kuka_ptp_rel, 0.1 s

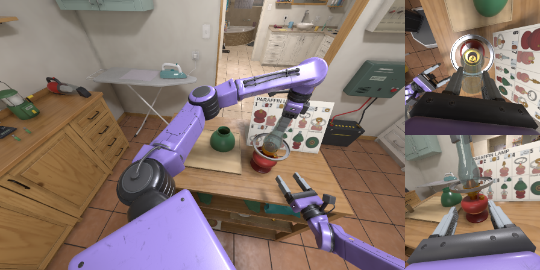R joints 104 5 31 91 129 -60 16, 546 104 141, 40 91 -8, 91 -40 0, 70. L joints 100 36 96 67 -40 -130 15, 609 249 300, 0 0 -100, 90 44 0, 42. Torso joints 830. Base. Head 57 46. Camera 94 67 687, 38 58 -72, 83 -55 0

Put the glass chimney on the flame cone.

R: PTP_REL {A1 0.02, A2 0.02, A3 0.00, A4 0.06, A5 0.02, A6 -0.02, A7 -0.04}
L: PTP_REL {A1 0.00, A2 0.08, A3 -0.02, A4 0.20, A5 -0.02, A6 0.07, A7 0.10}
L: GRIP(56.5)
